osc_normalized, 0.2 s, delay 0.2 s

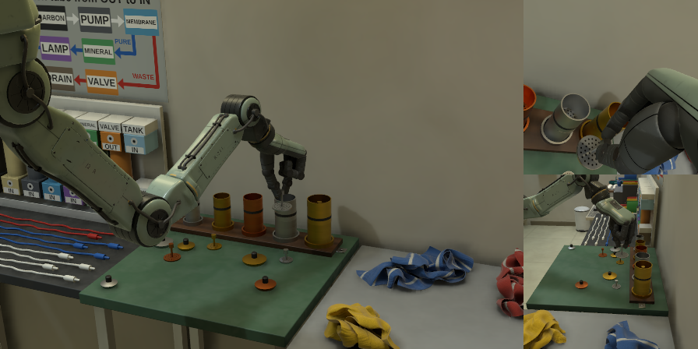R 780 6 180, 3 -1 -100, 99 -17 3, 0, tips 20 41 148, 22 67 150, 8 54 76, -13 52 68. Base. Camera -595 -1107 895, 71 61 -36, 64 -77 -4

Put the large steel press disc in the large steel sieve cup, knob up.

[0.130, 0.092, -0.032, 0.000, 0.000, 0.000, 1.00, 0.000, 0.000, 0.000, 0.000, 0.000, 0.000, 0.000, 0.000, 0.000, 0.000, 0.000, 0.000, 0.000, 0.000, 0.000]
